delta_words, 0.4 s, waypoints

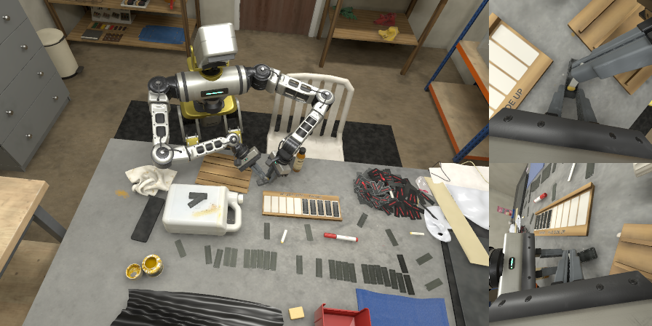R 126 1090 730, 67 59 -44, -73 61 -30, 1. L 167 1124 741, -31 94 -13, -37 0 93, 23. Base. Camera 1848, 4 81 59, 100 -4 0

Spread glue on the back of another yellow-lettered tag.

R right 6 down 4 away 3 tipaway 0 close 1 L down 1 tipaway 0 close 23 B500500500
